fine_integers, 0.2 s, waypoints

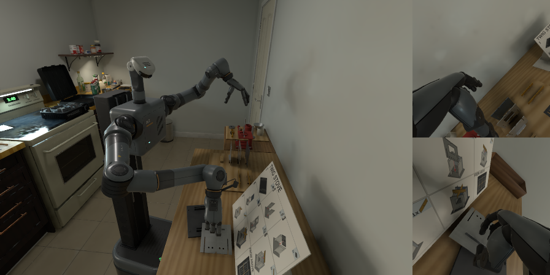R 549 -311 34, -7 16 -99, 22 -96 -17, 11, tips 18 27 107, 26 65 108, 6 44 75, -13 40 67. L 519 257 410, 0 0 -100, -100 0 0, 96, tips 17 13 122, 29 -106 123, 6 -107 125, -18 -107 121. Camera 667 -893 710, -25 87 -42, 96 28 2
54856,-31095,3420,-29587,-3346,716,1069,1751,2723,10735,2561,6496,10845,560,4390,7544,-1312,4044,6660,51918,25737,40960,22203,-22195,-17,9600,1694,1270,12194,2906,-10599,12348,560,-10691,12459,-1799,-10702,12099

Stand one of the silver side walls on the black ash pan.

54776,-31068,2905,-29586,-3356,690,1087,1725,2753,10675,2553,6512,10853,560,4314,7492,-1288,4046,6649,51901,25772,40996,22205,-22196,-13,9600,1694,1270,12194,2906,-10599,12348,560,-10691,12459,-1799,-10702,12099
